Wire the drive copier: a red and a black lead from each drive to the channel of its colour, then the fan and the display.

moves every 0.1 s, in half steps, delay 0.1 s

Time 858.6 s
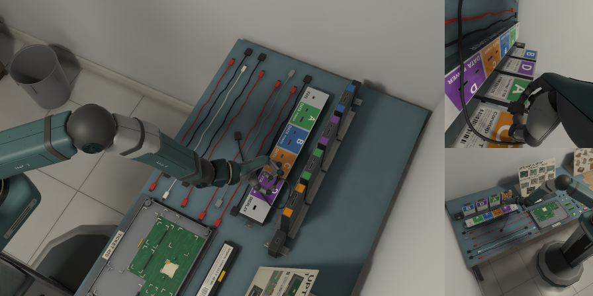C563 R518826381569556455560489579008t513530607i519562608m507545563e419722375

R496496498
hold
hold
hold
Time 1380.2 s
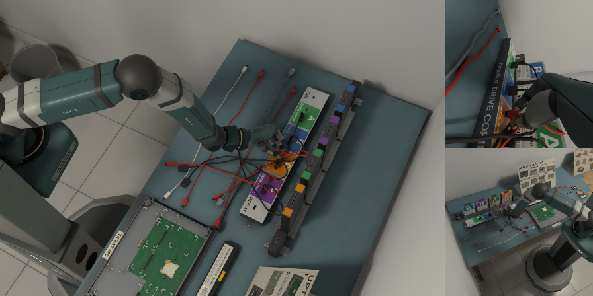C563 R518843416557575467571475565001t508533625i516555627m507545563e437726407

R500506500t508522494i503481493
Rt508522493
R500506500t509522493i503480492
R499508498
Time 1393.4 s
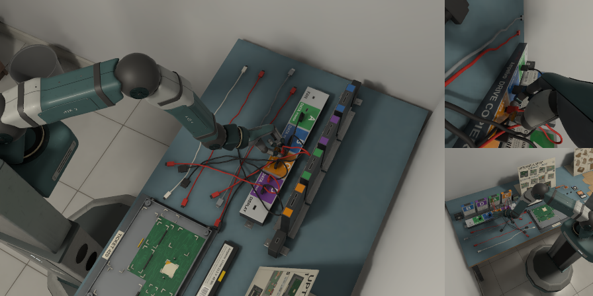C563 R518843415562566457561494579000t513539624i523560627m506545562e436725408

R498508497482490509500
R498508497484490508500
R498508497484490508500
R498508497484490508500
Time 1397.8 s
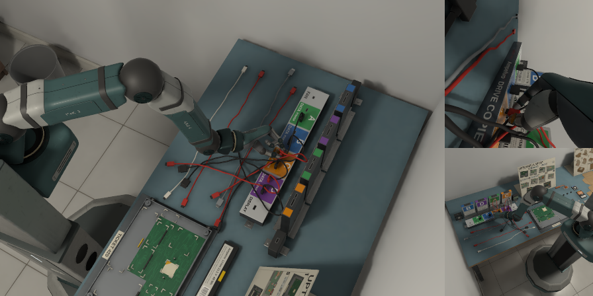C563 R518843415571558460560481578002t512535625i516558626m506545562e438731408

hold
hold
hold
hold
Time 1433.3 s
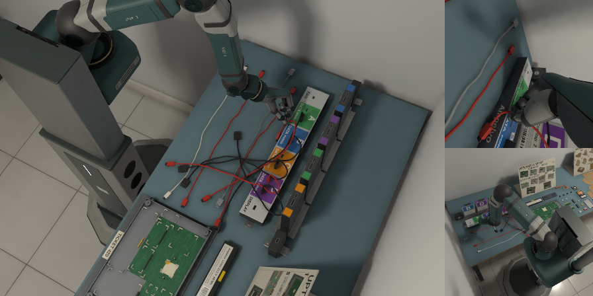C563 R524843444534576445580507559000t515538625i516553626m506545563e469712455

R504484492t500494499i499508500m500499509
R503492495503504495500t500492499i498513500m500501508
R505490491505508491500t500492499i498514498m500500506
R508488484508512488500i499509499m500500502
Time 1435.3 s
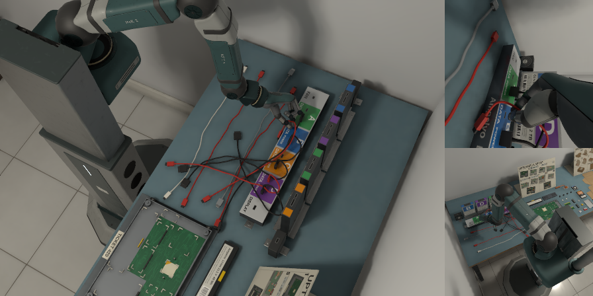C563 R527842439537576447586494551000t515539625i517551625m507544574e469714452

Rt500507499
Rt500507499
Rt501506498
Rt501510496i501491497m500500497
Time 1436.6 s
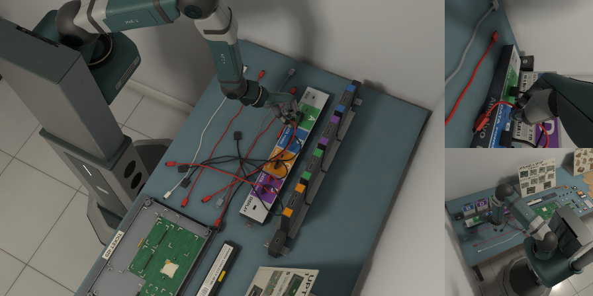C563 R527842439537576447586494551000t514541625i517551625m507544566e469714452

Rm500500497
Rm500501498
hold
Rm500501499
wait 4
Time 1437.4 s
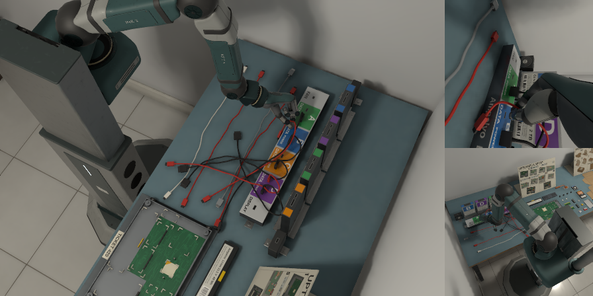C563 R527842439537576447586494551000t514541625i517551625m507545563e469714452

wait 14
R493488508
R485474517503498500500
R476462524507500502500
R471456531510502503500
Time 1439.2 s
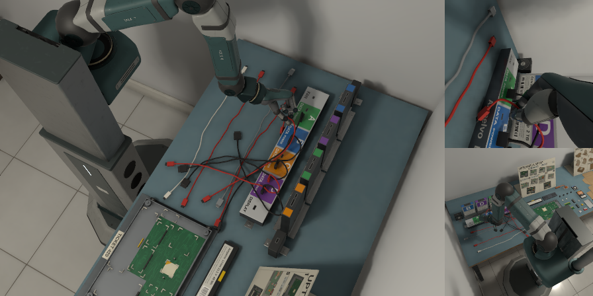C563 R525837442537578449586493551000t514541625i517551625m507545563e467709453

R471464531518508501500
R473480527526516500500
R477492523530520499500
R482498519530520499500
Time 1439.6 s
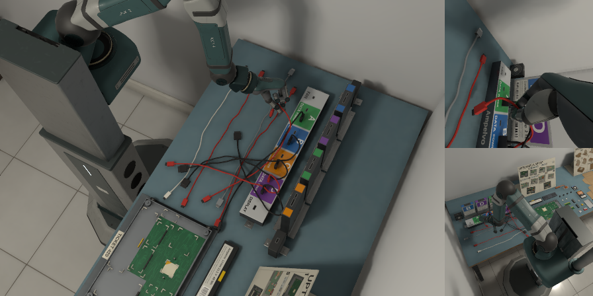C563 R519832448532586460590485541000t514541625i517551625m507545563e464702456

R487500516529520498500
R486500514529522498500
R486502514530522499500
R488500514530522499500
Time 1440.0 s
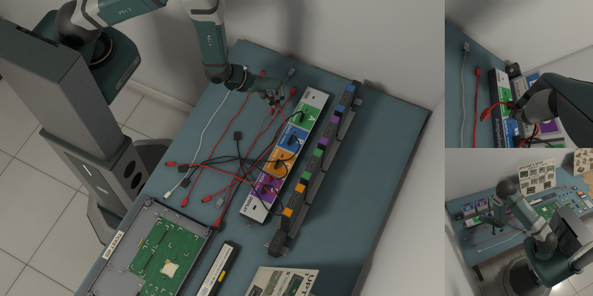C563 R515832452528593475595477522000t514541625i517551625m507545563e464701456

R488500514529522498500
R487500513529520498500
R487500513529520498500
R488500514530522499500
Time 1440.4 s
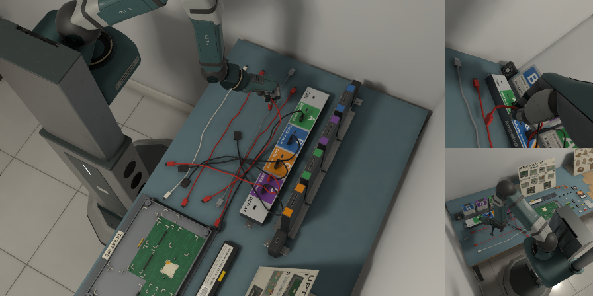C563 R513832455527596491596473501000t514541625i517551625m507545563e464701457

R488504517530520502500
R488506520528520503500
R489512524529520505500
R490516529530520509500
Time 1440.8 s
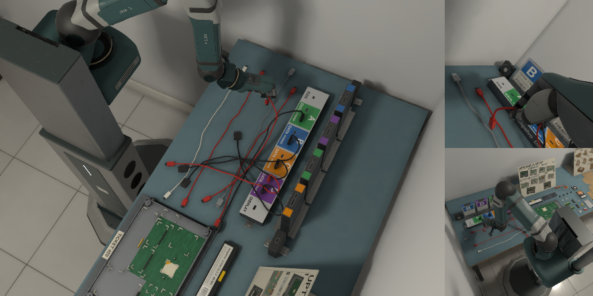C563 R510834460525597508595477481000t514542625i517551625m507545563e464702458

R489524532527518514500
R487530536525516519500
R486532537523514520500
R486528534519512518500
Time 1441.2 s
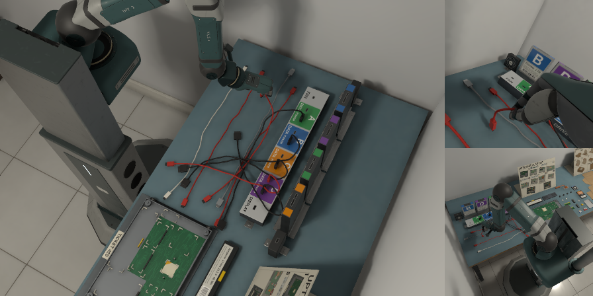C563 R507840468515596525594494466000t514542625i517551625m507545563e466704462

R492516519510508510500
R498504507
hold
hold
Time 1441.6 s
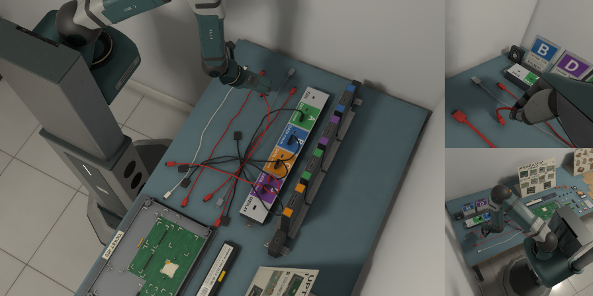C563 R506842471512595529593500463000t514542625i517551625m507545563e466705463

hold
R500500500500500500500
hold
hold
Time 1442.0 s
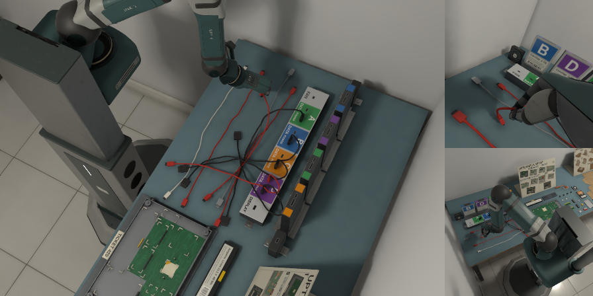C563 R506842471512595529593500463000t514542625i517551625m507545563e466705463

hold
hold
hold
hold
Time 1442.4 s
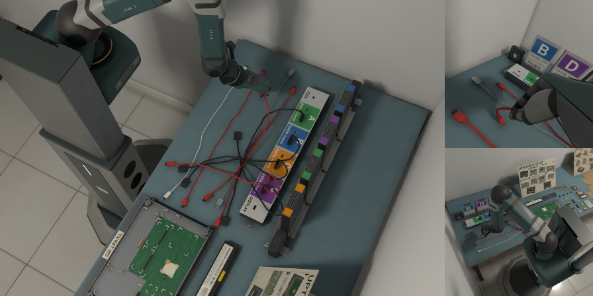C563 R506842471512595529593500463000t514542625i517551625m507545563e466705463

hold
hold
hold
hold
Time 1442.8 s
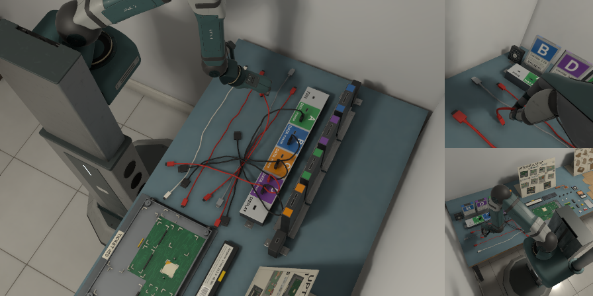C563 R506842471512595529593500463000t514542625i517551625m507545563e466705463

hold
R505474509506504498500
R509448518512508496500
R509444521512508496500
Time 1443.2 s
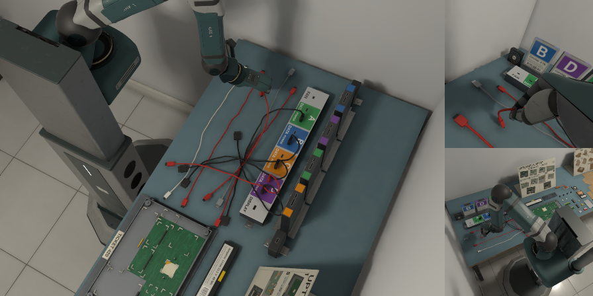C563 R507837473514594532592500460000t514541625i517551625m507545563e464701464

R508452519509508495500
R507462515509506495500
R504470512508504497500
R501482507
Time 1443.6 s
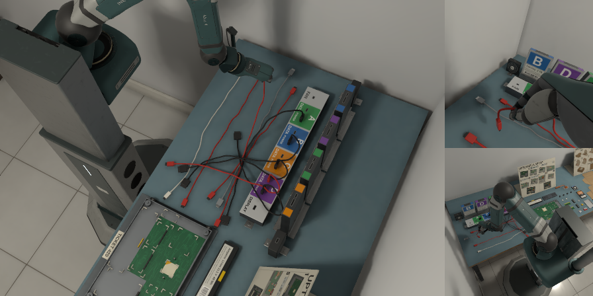C563 R509828476519591537590500456000t514541625i517551625m507545563e459694466

hold
hold
hold
hold
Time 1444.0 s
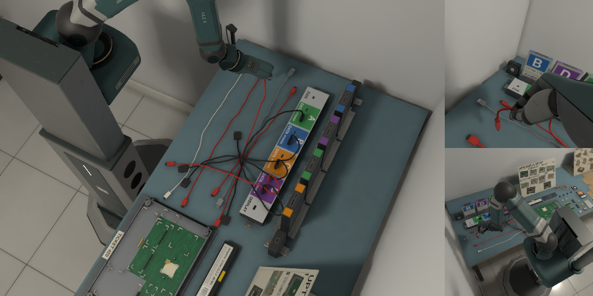C563 R509827477519591538590500456000t514541625i517551625m507545563e459694466

hold
hold
hold
R504546505
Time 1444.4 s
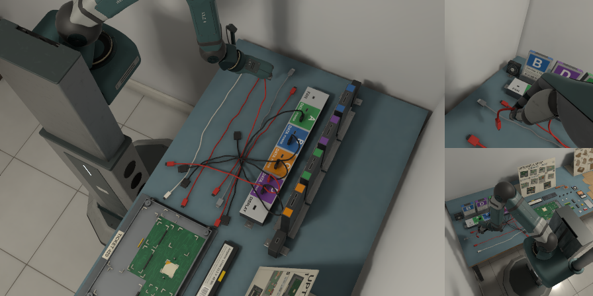C563 R509827477519591538590500456000t514541625i517551625m507545563e459694466

R505588503
R493594485500504500500
R479572463498508501500
R474550457496506501500
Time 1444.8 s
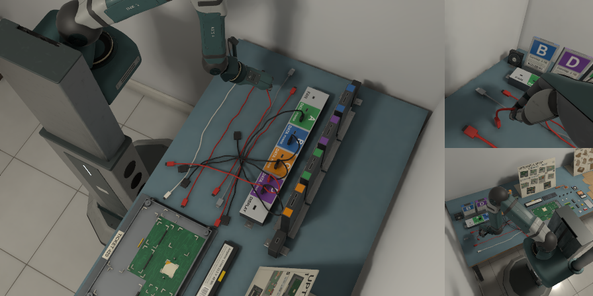C563 R507844474519591537588500453000t514541625i517551625m507545563e468710465

R479540461492500503500
R486534470489496506500
R489528480491494505500
R494516489
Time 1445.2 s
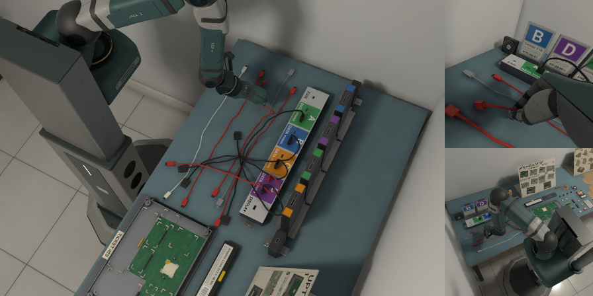C563 R504852467516594532589500455000t514542625i517551625m507545563e471716461

hold
hold
hold
Rt503510496i502490496m500500501
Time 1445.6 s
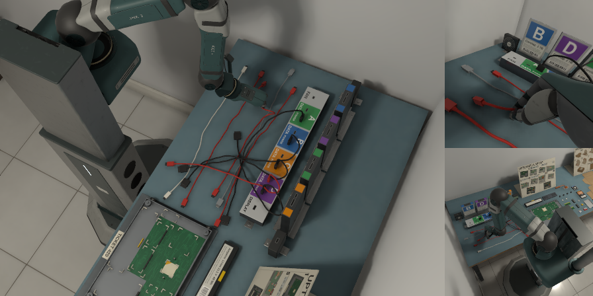C563 R504853467516594531589500455000t514542625i517551625m507545563e471717460

Rt502501498i500499499m500499505
Rt502491499i499510500m500499509
Rt501488500i498513500m500501508
Rm500500505
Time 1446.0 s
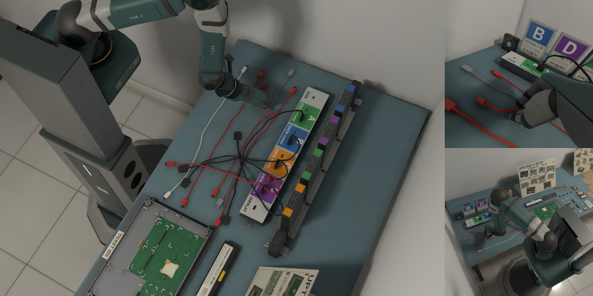C563 R504853467516594531589500455000t515535624i516557625m507544570e471716460

Rm500500503
hold
hold
R500492503m500499501
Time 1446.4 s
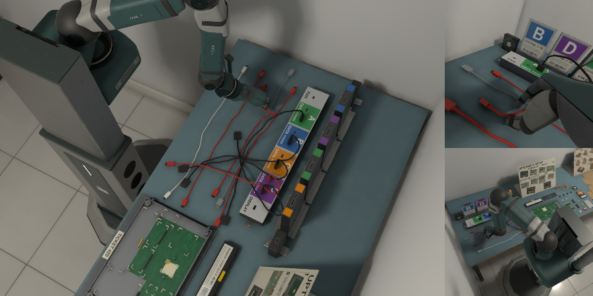C563 R504853467516594531589500455009t515529624i515564625m507544573e471716460

R501480507502500499500
R502476512506504495500
R501484517513512487500
R499492521519516482500
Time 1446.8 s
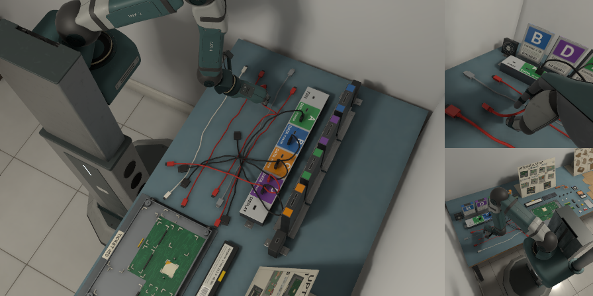C563 R504849469521591535588498452009t515529624i515564625m507543574e470714462

R497498522522516480500
R495500522522516480500
R492498519522514480500
R491496517525514480500
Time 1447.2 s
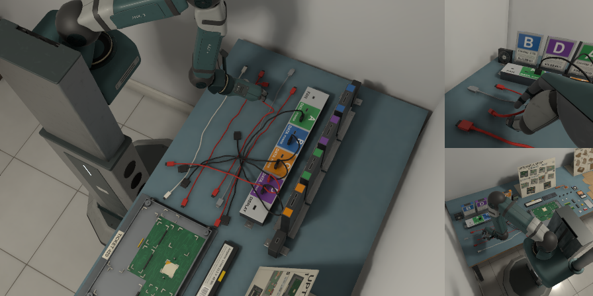C563 R504848474538580546581495442009t515529624i515564625m507543574e473722465

R488494517525512480500
R488494514519508485500
R495496507509504493500
hold
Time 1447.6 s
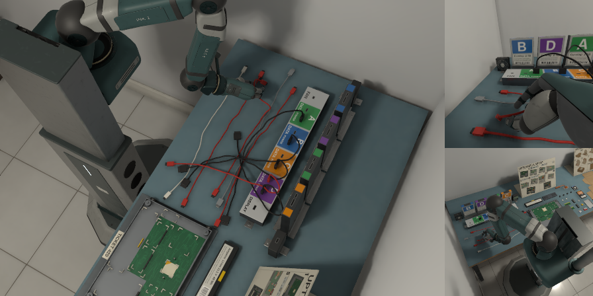C563 R502846477549569553577495436009t515529624i515564625m507543574e474728467

hold
hold
R504504515493492498500t500499500i500502500
R510510528486484498500
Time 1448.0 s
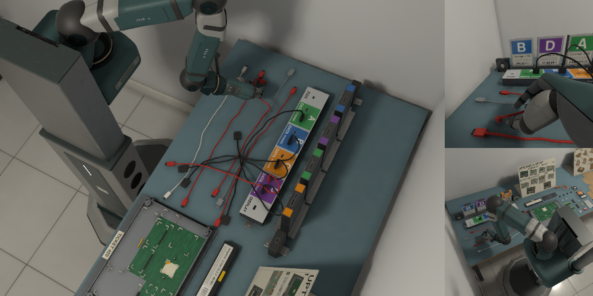C563 R503846478549570553578493438009t515529624i515564625m507543574e474728467

R513514533485482497500
R514516530488484497500
R511516524493490498500
R510516515
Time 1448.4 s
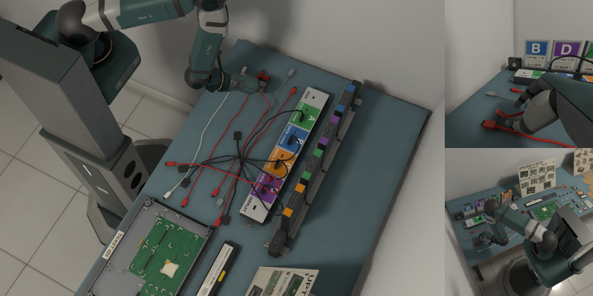C563 R505850484544574551584486447011t515528624i515565625m507543574e474731472

R506510508500498500500
hold
hold
Rt500506500i500495500
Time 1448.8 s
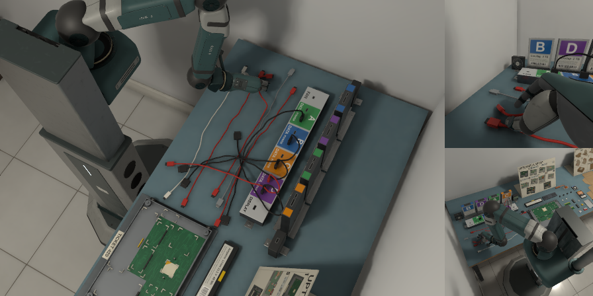C563 R506851485544574552584486448011t515528624i515565625m507543574e474732472

hold
Ri500495500
Rt500505500i501495500
Rt500505500i501495500
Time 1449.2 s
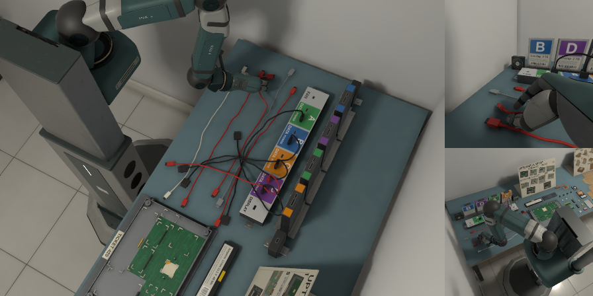C563 R506851485544574552584486448002t515534625i516560626m507543574e474732472

Rt500505500i501495500
Rt500505500i500495500
Rt500505500i500495500
Rt500505500i500495500
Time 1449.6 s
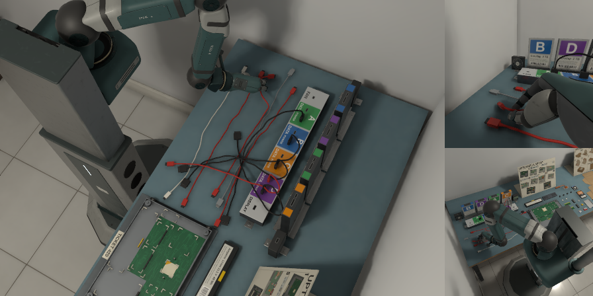C563 R506851485544574552584486448000t515540625i516554626m507543574e474732472

Rt500506500i501494499
Ri501493498
Rt500505499i500497499
Rt501506497i501493498
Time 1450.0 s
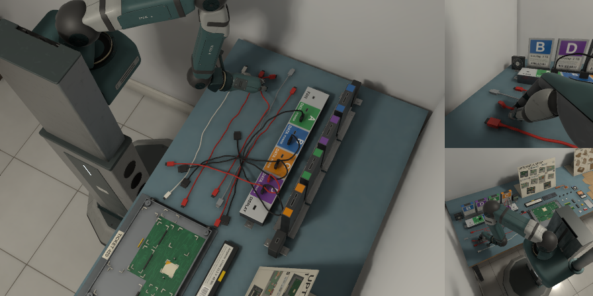C563 R506851485544574552584486448000t515542626i516552626m507543574e474732472

Rt501512496i502488496m500500497
Rt502514495i503485494
Rt501514496m500500497
Rm500500497
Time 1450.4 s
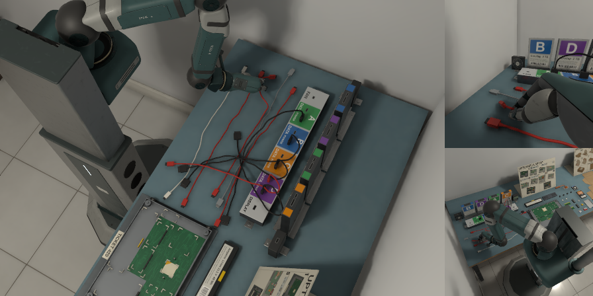C563 R506851485544574552584486448000t515542625i519551626m507543571e474732472

Rm500500497
Rm500500497
Rm500500497
Rm500500497
R502502499m500500497
R501504492504504505500m500500497
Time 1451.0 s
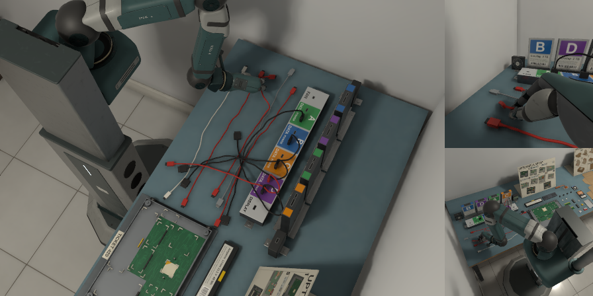C563 R506851485544574552584486448000t515543625i519551626m507543566e474732472

R503506485506508508500m500501498
R505506481507510509500m500501498
R507506479506510511500m500501499
R505506481506510511500m500501499
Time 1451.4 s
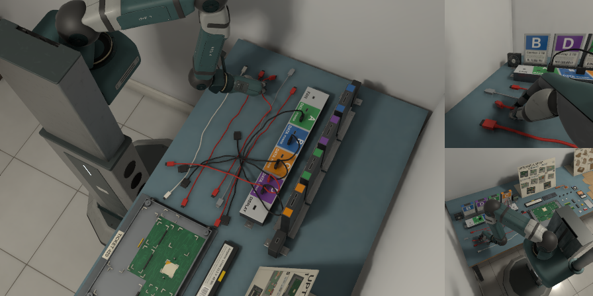C563 R507852482543574552582493443000t515543625i519551626m507544563e475730470

R504506482507510509500i500487495
R503504488505506506500t501506497i499493497m500500502
Rt501493500i498506500m500499506
Rt501484499i497516500m500497509
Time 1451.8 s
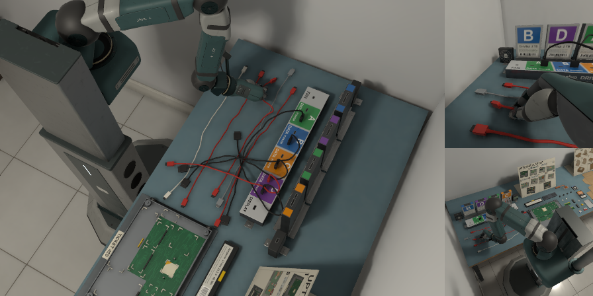C563 R508853479542574553578500438000t514542625i518551626m507545564e474729468

R500500500500500500500t501484499i498517500m500499508
Ri498513500m500500506
hold
hold
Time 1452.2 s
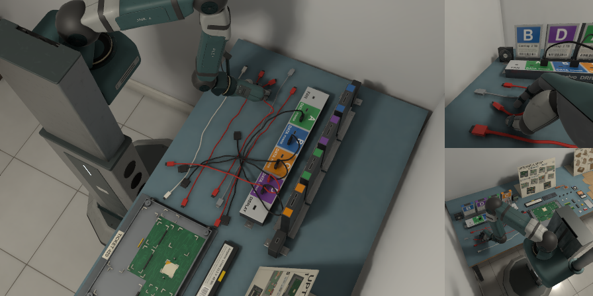C563 R508853479542574553578500438014t515526624i516568626m507543573e474729468

hold
hold
hold
hold
R496486495t500502500i500497499
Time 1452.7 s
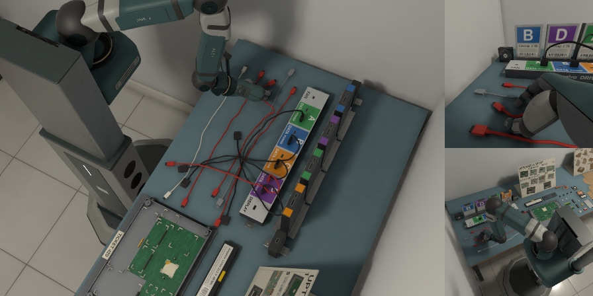C563 R508853479542574553578500438015t515525624i515569626m507543574e474729468

R491472489500502500500t500506499i500493498m500500498
R484466477499504498500t500502500i500498500m499500500
R481470469498506494500t500504499i500496499m500500499
R485482478t500507499i501494499m500500497
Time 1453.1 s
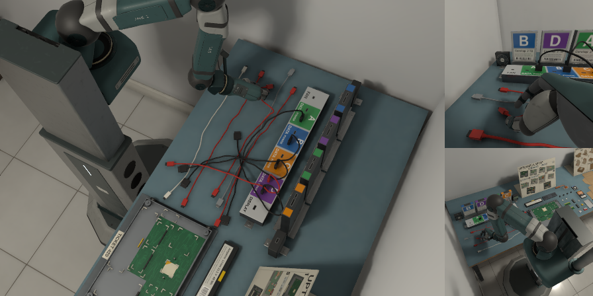C563 R505847475544574551577498436010t515529624i515565625m506543573e473724465

Rt500499500i500500501m500500501
R500500500t500502500i500498500m499500500
Rt499495501i499505501m500500502
Rm500500502
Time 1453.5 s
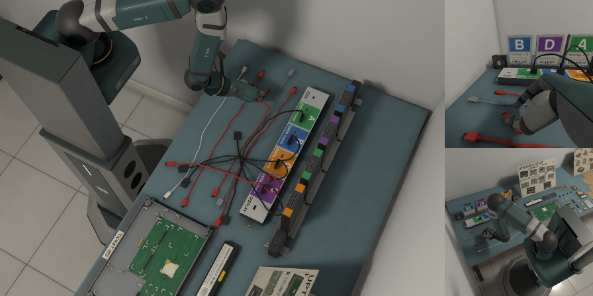C563 R504846474545574550576497435007t515531623i516562625m506543573e473724464

B501500500
B509500500
Rt500499500 B524500500
B540500500
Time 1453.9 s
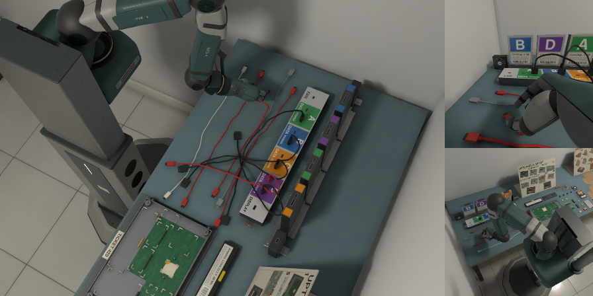C563 R506846477545573551576498435011t515528624i515566625m506543575e476724468

B550500500
B552500500
B546500500
B534500500
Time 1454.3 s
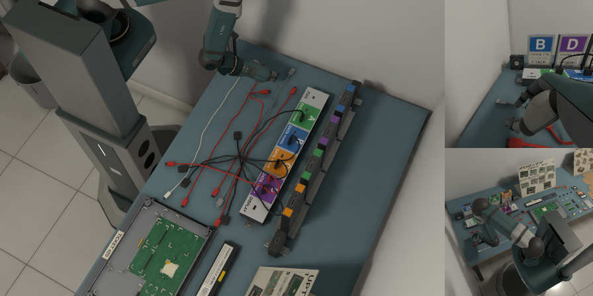C563 R516847496545574550576497435012t515527624i515566625m506543575e486724486

B518500500
hold
hold
hold
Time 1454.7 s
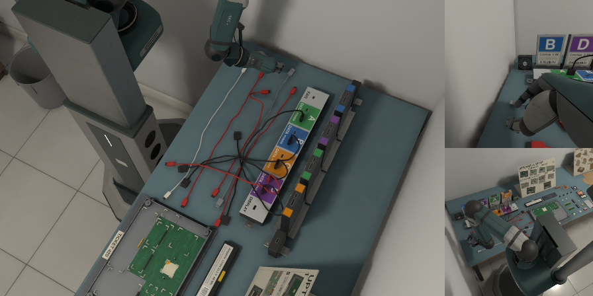C563 R518846499545574550576497435012t515527624i515566625m506543575e488724490

hold
hold
hold
R480504465500508490500
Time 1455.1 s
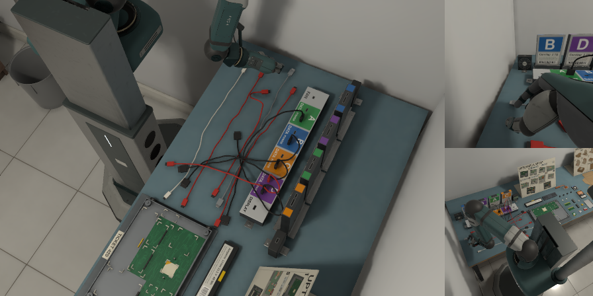C563 R518846500545574550576497435012t515527624i515566625m506543575e488724490

R461510431498518481500
R452508423498520478500
R452504436498518481500
R459502451498516484500
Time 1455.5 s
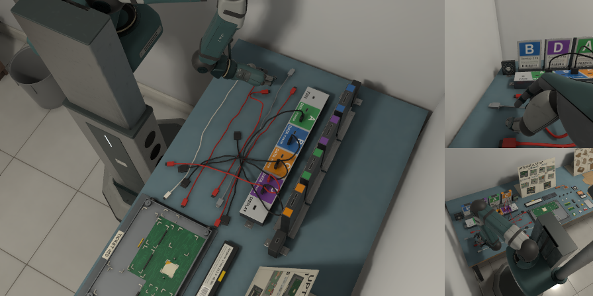C563 R510847486561567543566487426012t515527624i515566625m506543575e489736479

R469500464498512488500
R481500479499506493500
hold
hold
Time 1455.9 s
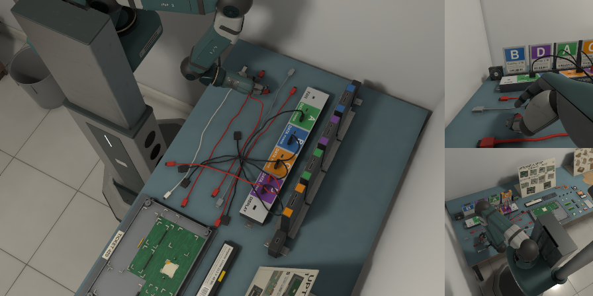C563 R506847481567564539561482423012t515527624i515566625m506543575e489741474

R502500499500500500500
hold
hold
R486484470497508502500
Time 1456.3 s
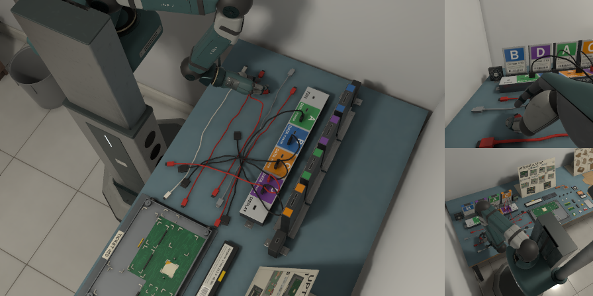C563 R506847480567564538561482423012t515527624i515566625m506543575e489741474

R474470441492516503500
R472468438492516503500
R478476453494512502500
R489486476
